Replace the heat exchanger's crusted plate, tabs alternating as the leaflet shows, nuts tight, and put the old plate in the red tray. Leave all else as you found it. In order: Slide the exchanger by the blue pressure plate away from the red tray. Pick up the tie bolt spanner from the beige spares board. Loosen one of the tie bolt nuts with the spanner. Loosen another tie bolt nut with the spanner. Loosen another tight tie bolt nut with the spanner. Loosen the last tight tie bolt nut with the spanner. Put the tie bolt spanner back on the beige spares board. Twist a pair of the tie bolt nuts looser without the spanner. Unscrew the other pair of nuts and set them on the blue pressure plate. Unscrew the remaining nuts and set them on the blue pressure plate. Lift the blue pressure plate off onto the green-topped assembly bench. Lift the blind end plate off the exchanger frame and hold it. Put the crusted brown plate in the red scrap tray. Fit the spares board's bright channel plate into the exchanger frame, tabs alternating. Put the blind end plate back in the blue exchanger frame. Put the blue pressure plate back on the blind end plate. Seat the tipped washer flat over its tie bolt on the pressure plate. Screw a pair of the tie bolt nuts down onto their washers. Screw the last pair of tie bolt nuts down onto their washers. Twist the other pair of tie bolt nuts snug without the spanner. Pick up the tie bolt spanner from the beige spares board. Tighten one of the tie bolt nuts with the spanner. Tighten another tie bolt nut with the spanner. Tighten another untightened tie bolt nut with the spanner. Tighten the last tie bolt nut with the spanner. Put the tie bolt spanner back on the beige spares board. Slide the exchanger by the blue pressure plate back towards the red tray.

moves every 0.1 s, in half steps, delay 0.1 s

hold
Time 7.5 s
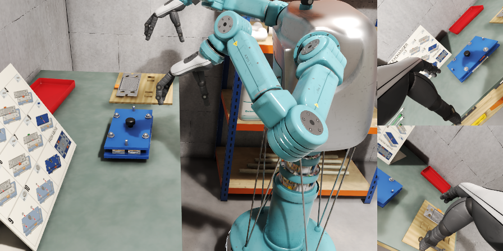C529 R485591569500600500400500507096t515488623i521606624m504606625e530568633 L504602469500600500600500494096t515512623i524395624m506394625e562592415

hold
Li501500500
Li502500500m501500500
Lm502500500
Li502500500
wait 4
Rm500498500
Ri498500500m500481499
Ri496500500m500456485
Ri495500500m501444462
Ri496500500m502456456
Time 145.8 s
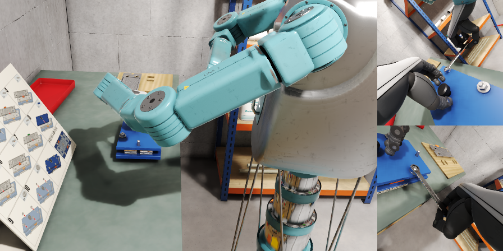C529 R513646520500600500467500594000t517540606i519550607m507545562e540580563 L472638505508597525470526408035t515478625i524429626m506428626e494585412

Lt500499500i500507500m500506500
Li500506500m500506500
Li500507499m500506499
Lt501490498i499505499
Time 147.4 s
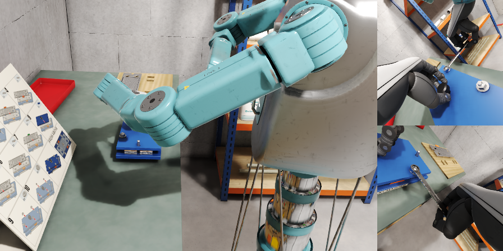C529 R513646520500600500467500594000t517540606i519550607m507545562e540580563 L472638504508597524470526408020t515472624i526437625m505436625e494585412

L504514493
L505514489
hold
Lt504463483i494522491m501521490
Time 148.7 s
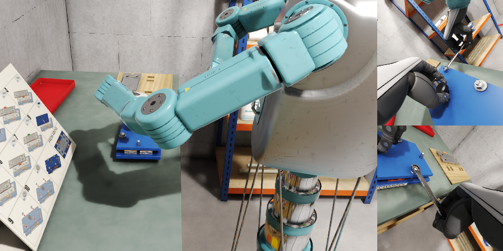C529 R512647526500600500447500585000t518540606i519550607m507545562e543575570 L472639504508596526470527408020t514470623i524436626m504434625e495585411

R490498534501464501500i502492496e517462543
R487498543501464501500e518458545 Lt506465484i496524490
R484498543500464500500
R484498537499466499500
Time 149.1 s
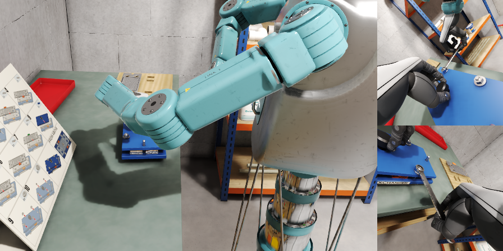C529 R510647533499600500427499569000t519538607i520548607m507545562e546569578 L474639504508596526470527409021t517469623i523433626m504434625e495586411

R488498524499478499500t499505498i501497498m500501499 Lt501466485i497528489
Rt498503499i500499499m500500501
Ri500500499m500500503 Lt498467485
Rm500499504
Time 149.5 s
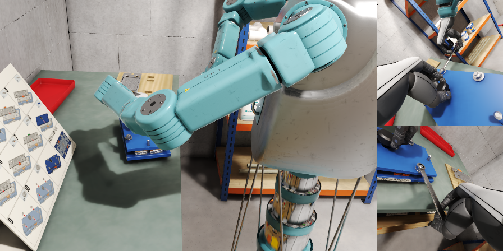C529 R508647535500600500421500561000t519538607i519549608m507545563e548566581 L473639504508596526470527408020t519469623i523433626m504434625e495586411

Rm500499504
L500514492
Rm500500502 L500518492t496467485
L500520492
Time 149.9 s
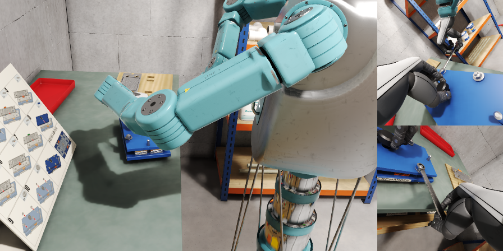C529 R508647535500600500421500561000t519538607i519550607m507544567e549566581 L473639504508596526470527408020t519469623i523433626m504434625e495586411

Rm500500501 L500524492
Rt499502498 L500526492
Lt502464483i498525491m501520492
hold
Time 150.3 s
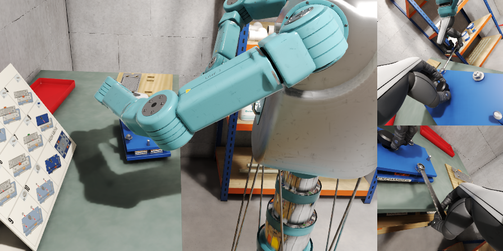C529 R508647535500600500421500561000t520538607i519550607m507544567e549566581 L473639504508596527471528409020t518469623i523433626m504434625e495586411

hold
Rt498503499
R497500506500498500500
R488500513500490500500
R478500523500480500500
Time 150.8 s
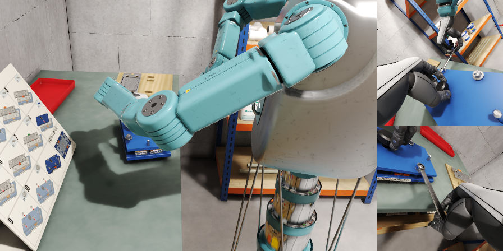C529 R508647535500600500420500560000t520538607i519550607m507544567e549566582 L472639504508596526470528409019t520467623i525433626m503434625e495586411

R473498535500474500500
R472498539500472500500t498507497i500498499m500500501
R484500526m500501499
R491498513499492501500t498505498i500499499
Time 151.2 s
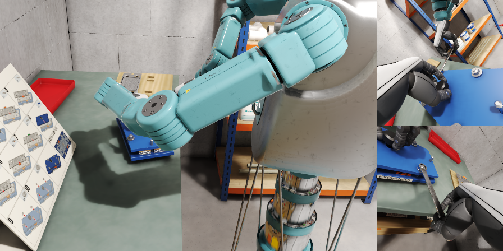C529 R504647540500600501411500545000t520537607i520549607m507544568e553562586 L473639504508596527470528409017t522466623i526432627m503434625e495586411

Rm499500500 Lt497469484i495527490m502520491
Rm500500501
hold
L498522490
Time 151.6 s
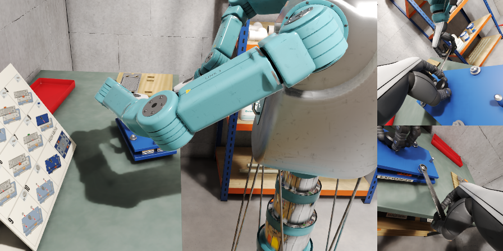C529 R503647541499600500410499544000t520537607i520549607m507544567e553562587 L473640504508596526470528409016t523464622i529433626m502434625e495586411

Rt498505498i500498499 L500526492t496471486m503521491
L500530492
L500534492t498470485i492525491m502520491
L501536490
hold
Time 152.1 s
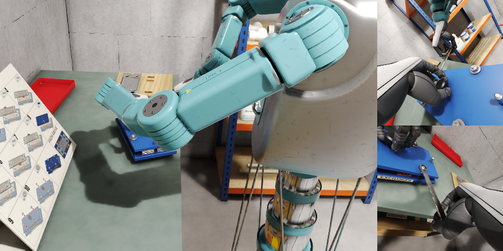C529 R504647540499600500410499544000t520537607i520549607m507544568e553562587 L472640504508596527470528409015t523463622i530433627m503434625e495586412

hold
hold
R495500514499496499500e503486506
R494500524499492499500
R491500530500490500500
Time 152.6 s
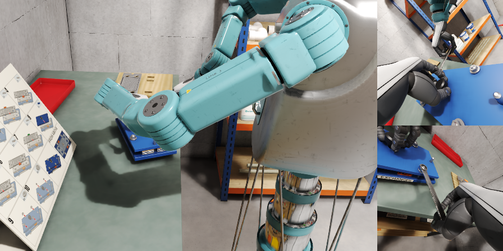C529 R504647541500600500409500542000t520537607i520549607m507544568e553560587 L473640504508596527470528409015t523463621i529432627m502434625e496586412

R490500534500490500500
R488500539501490499500
R490500537500490500500e529494519
R491500530500492500500
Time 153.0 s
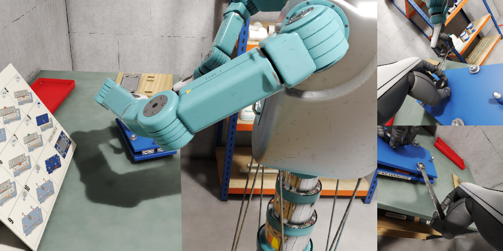C529 R502647545500600501406499535000t522537607i520549607m507544568e557559590 L473640504508596527470528409015t523463621i529432627m502434625e496586412

hold
hold
hold
R484502520499488499500
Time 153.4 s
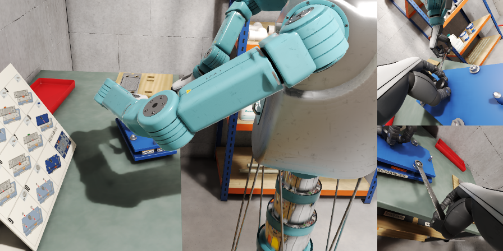C529 R502647547499600501405499533000t522537607i520549607m507544568e558559591 L473640504508596527470528409015t523463621i529432627m502434625e496586412

R473502529499478499500e516488512
R464500532499472499500e522492515
R464500529500470500500e514490511
R464500524499470501500
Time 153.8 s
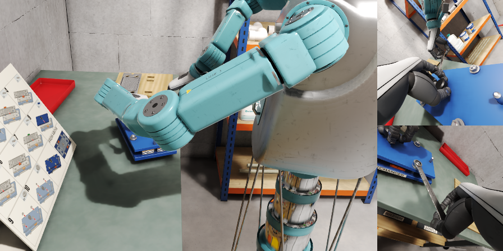C529 R498647551500600500402500518000t520538607i520549607m507544568e560557592 L473640504508596527470528409015t523463621i529432627m502434625e495587412

R462500520499470499500
R462502517499470499500i500499500
R464500512499470499500i500499500e489490495
R464502510499470499500i500498499
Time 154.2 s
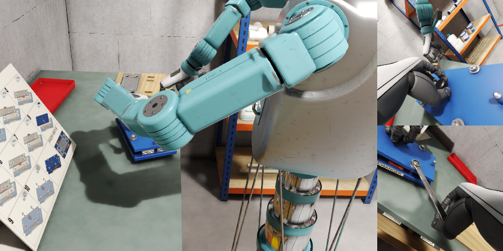C529 R491647554500600500400500496000t518538607i519550607m507544568e558554592 L473640504508596526470528409015t523463621i529432627m502434625e495587412

R462502508500470500500
R462500505500470500500e470484483
R463500501500470500500t500503498e464480477
R463502498499470501500e448470465
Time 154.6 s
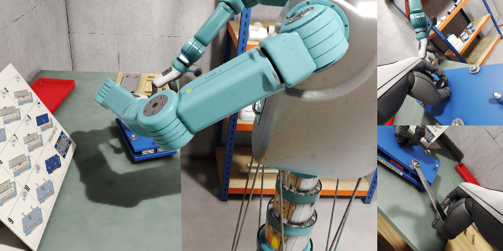C529 R484647555500600500403500475000t518538607i519550607m507544568e552550588 L473640504508596526470528409015t523463621i529432627m502434625e496586412

R465502500500472500500e438460452
R475500501
R487498502500494500500
Rt499503498
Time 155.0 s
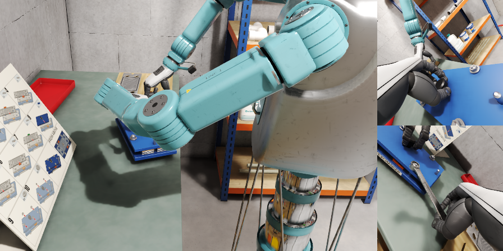C529 R478647555500600500408500461000t518538607i519550607m507544568e544545582 L473640504508596527470528409015t523463621i529432627m502434625e496586412

hold
Rt499502498i500499499
R497502500
L501532493t497478490i493519494m502517494
L506510503t499492498i497507499m501506499
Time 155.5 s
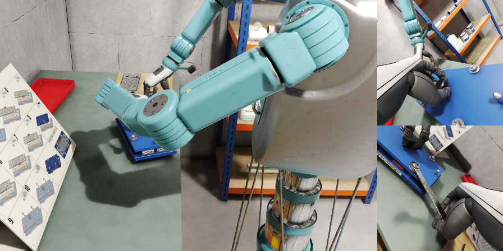C529 R478647555499600500408499460000t518538606i519550607m507544568e544545582 L473640504508596526470528409015t523463621i529432627m502434625e496586412

Rt500502499 L509490511t500501500i500499500m500499500
R503502494500504500500 L509486511t500501500i501499500
R512500490500510500500 L507484510t500500499i501497500m500497500
R517500488500512500500 L506478505i501497500m500497500e490486496
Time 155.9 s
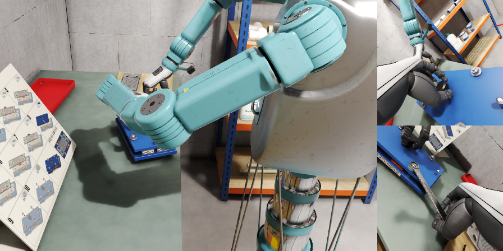C529 R479647554500600500407500463000t518538606i519550607m507544568e547548584 L474638505508597525470526408023t523470623i529431627m502432625e495585412

R512498490500512500500i500501500 L503472506500496500500t498502499i500493499m500494500
L502462513496476499500t494507500i497494499m502493500
L505456521493454496500t491510501i496497499m503496500
Rt500502499i500499500 L511470524490442493500i496500499m503500500e488478481
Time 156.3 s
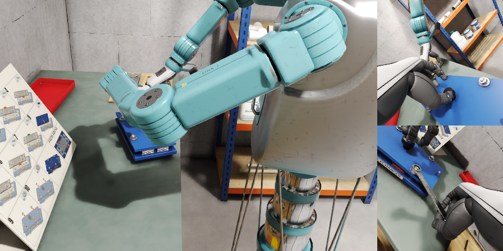C529 R480647553500600500405500468000t518538606i519551607m507544568e551551587 L474631507505597523485523404035t519475623i527424626m504425625e492580408

Rt500502499 L512486525491438492500t496504501i497502500m502501500e498496496
L512496528493434490500t499501501e509516511
Rt500503499 L512500531494430489500i499501500m501500500e519534526
L510502534494424489500
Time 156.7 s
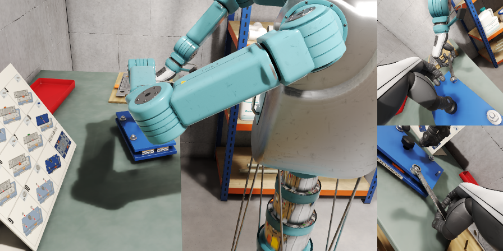C529 R480647553500600500405500468000t518539606i519551607m507544568e551551587 L477629512502598518531516406038t515480624i524426626m506426625e493583410

L507502534495420487500
L507506534497418486500
L507510531498418484500
L509512528500420486500
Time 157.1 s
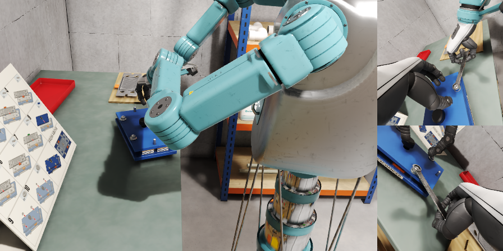C529 R480647553500600500405500468000t518539606i519551607m507544568e551551587 L478630519503599517578509438038t515480625i524427625m506426625e501592423

L509516525501424487500e542522575
L508520521502430489500
L505522515504438490500e527502559
L505518510503456491500e510494539
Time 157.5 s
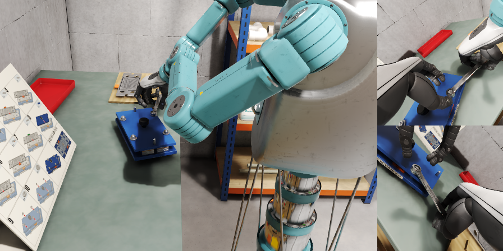C529 R481647553500600500405500468000t518539606i519551607m507544568e551551587 L480634524502598520598501483038t515480625i524427625m506427625e509596437

L502508504500478497500e499492518
L500502500500494500500e500498506
hold
hold
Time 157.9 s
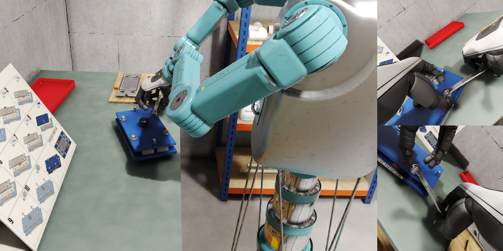C529 R480647553500600500405500468000t518539606i519551607m507544568e551551587 L480635525501598521600500492038t515480625i524427625m506426625e509595439

R508500500500510500500 L500512500500506503500t500496500i500503500m500503500
R514496500500516500500 L497524500500510506500t500495500i500505500m500505500
R511496500500514500500 L499526499500508506500t500499500i499500500m500501500
L500520500t500491498i499504499m500504499
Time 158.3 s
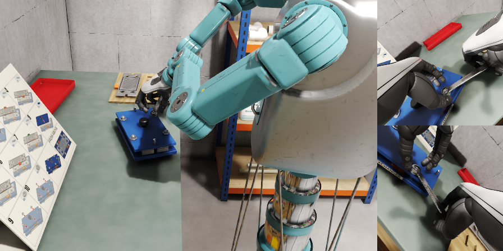C529 R482646553500600500403500476000t518539606i519551607m507544568e555554589 L480638525499598521599503488031t515476625i524430625m506430625e509596438

L500514500t500499500i500502500m500502500
Rt500505498i501496498 Lt500493498i500504499m500504499
Rt500507496i501494496m500500499 Lt501488497i500506499m500506498
Rt500508496i501493496m500500497 Lt500502500i500500501m500500501
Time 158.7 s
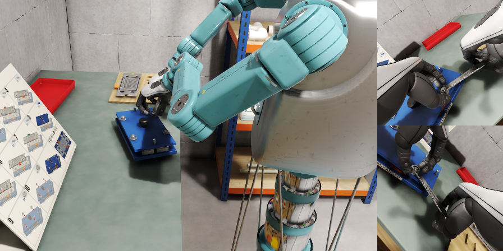C529 R482647553500600500403500476000t518540606i519551607m507544568e555554589 L480640525499598521599503487021t515469623i524433624m506434624e510596438

Rt501507496 Li500498501m500498501
Rm500500497 Lt499509502
Rm500501498 Lt500502501i500503500m500502501
Rm500501498 L500500500t500497501i500505500m500504501
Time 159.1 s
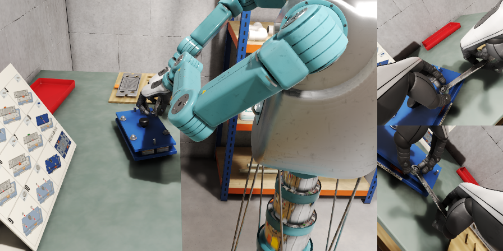C529 R482647553500600500403500476000t518540606i519550607m507545564e555554589 L480640525499598521599503487027t515475624i524432625m506433625e510596438

Lt500495500i500505500
Lt500497500i500501500m500501500
Lt500494498i500503499m500504498
Lt501488497i499506498m500507497
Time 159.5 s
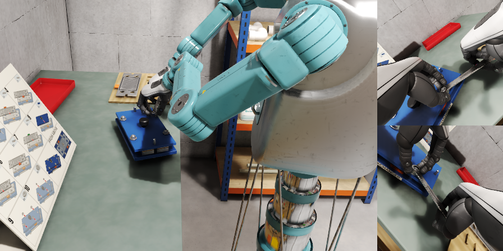C529 R482647553500600500403500476000t518540606i519550607m507545563e555554589 L480640525499598521599504487018t515470624i524437625m506436625e510596438

Lt502483494i499509497m500509496
Lt502483495i499509498m499509497
Lt501485495i499508498m499508497
Lt501487496
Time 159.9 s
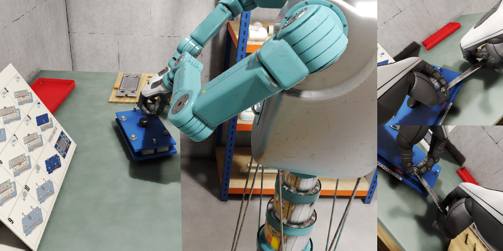C529 R482647553500600500403500476000t518540606i519550607m507545563e555554589 L480640525499598521599503487012t516466623i524439625m506439625e510596438

Lt501489497i499506498m500506498
Lt501492497i499505498m500505498
Lt500494498i499503499m500504499
Lt500495499m500503499
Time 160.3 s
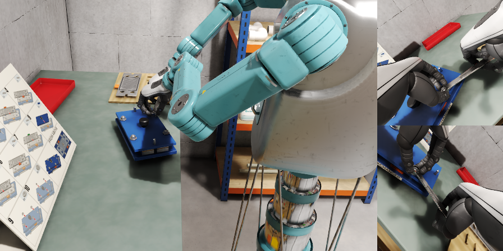C529 R482647553500600500403500476000t518540606i519550607m507545563e555554589 L480640525499598521599503487013t515467623i524439625m506439625e510596438

Lt500496499i499502499
hold
Lm500502499
hold
R500498500 L500498500t500494499m500503499
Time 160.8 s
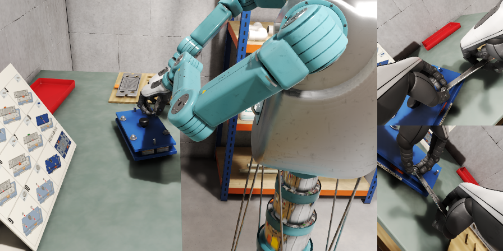C529 R482647553500600500403500476000t518540606i519550607m507545563e555554589 L480640525499598521599503487014t515467624i523438625m506438625e510596438

R500496500 L500496500t500493498i500504499m500504499
R501492501 L500492500
R501488501 L500488500t500492497i499505499m500505498
R500484500 L500484500t500493498i499504499
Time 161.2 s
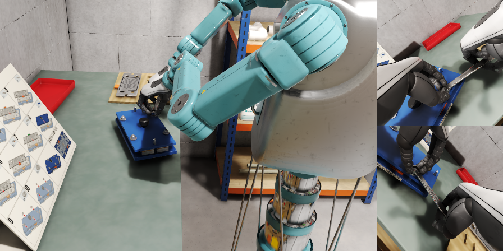C529 R482645553500600500403500476000t518540606i519550607m507545563e555553590 L480638525499598521599503487013t515467624i524439625m506438625e509596438

R500480500 L501480499t500494498
R500476500 L500476500m500504499
R501474499 L500474500
R501478499 L500478500
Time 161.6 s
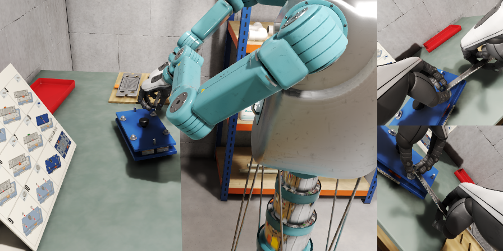C529 R482640553500600500403500476000t518540606i519550607m507545563e556550591 L480634525499598521599503487014t515468623i524439625m506439625e508595438

hold
hold
hold
R519500482499514499500 L504500484500514500500
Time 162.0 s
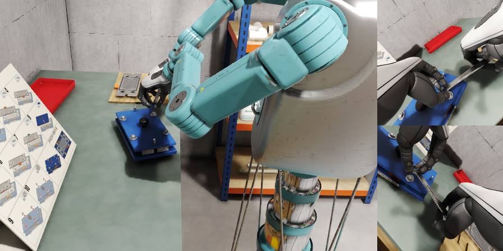C529 R483639553500600500403500476000t518540606i519550607m507545563e556549591 L480632525499598521599503487014t515468623i524439625m506439625e508595438

R539500465499530499500 L509502470500530500500t501494499i500502500e477502443
R550500456500538500500 L512504461503538500500e474500429
R549500453501540501500 L512502464503540500500
R548500452501540501500e497532492 L513502466501540499500t500495499m500503499
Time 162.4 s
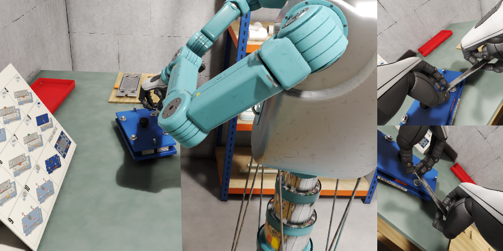C529 R492639545500600500400500500000t518540606i519550607m507545563e561557592 L482633518504598522593504464014t515468624i524439625m506439625e504595425

R548500449500538500500 L513502466501538499500t500497499i499502499m500502499
R546500448500538500500 L513500466501538499500t500498499i499501499
R545500446500538500500 L512502464501538499500t500499500m500501500
R545500443500538500500 L510502466501538499500i500499500
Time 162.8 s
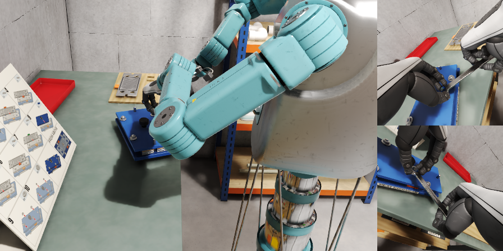C529 R501639534499600500404499527000t518540606i519550607m507545563e557564588 L485633511510597520580504440015t515469624i523439625m506439625e501593413

R542500441501538499500e456542453 L512502467501538499500t500495499i500501500m500502499
R541502439501538499500e452544443 L513502466501538499500i500502500
R539500438501538499500e454548435 L513502466501540496500m500503499
R538500437500540500500e461552428 L512502467501540496500t500496499
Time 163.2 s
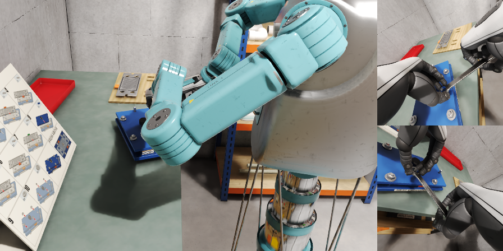C529 R510639521500600500415500552000t518540606i519550607m507545563e548574577 L488633504517597517560504420014t515468624i524439625m506439625e498589402

R533500435500540500500 L512502467501538499500t500497500i500501500m500502500
R532502434501538499500 L512502464501538499500t500498500
R528502435501536499500e451516415 L510504469500536497500t500499500
R517506458500524500500e454488441 L505512480501522496500m500501499
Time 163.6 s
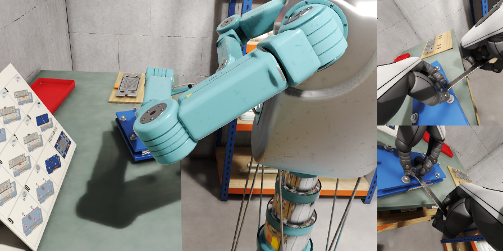C529 R517639508500600500432500574000t518540606i519550607m507545563e541583561 L491634497522597513537504407015t515469625i524439625m506439626e495583396

R504510484e477488475 L500520492504508493500
R501512499 L500522497503502491500t500499499
R499510501 L500516500
L500508500500500497500i500499500
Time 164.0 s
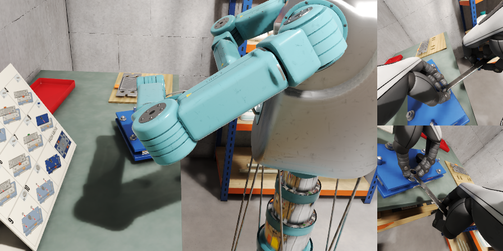C529 R517641506500600500435500576000t518540606i519550607m507545563e538582557 L491638496527595514533504406016t515469624i524439625m506439625e496583395

R500502500
Lt500496500i500501500
Lt500494499i500503499m500502499
hold
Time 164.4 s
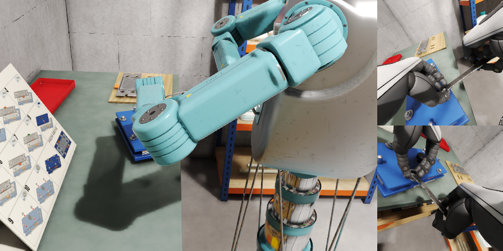C529 R517642506500600500435500576000t518540606i519550607m507545563e538582557 L491638495528595514533504406015t515469624i524439625m506439625e496583395

hold
Lt500496499m500502500
L501500501t500497499i499501500
Lt500498499
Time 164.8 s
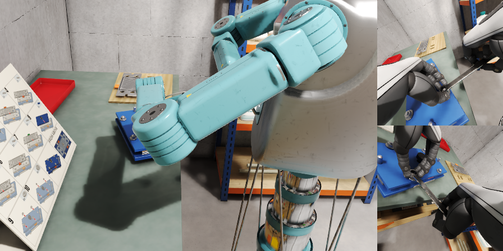C529 R517642506500600500435500576000t518540606i519550607m507545563e538582557 L491638496528595514533504406014t515468624i524439625m506439625e496583395

Li500501500
Lt500499500i500501500m500501500
hold
hold
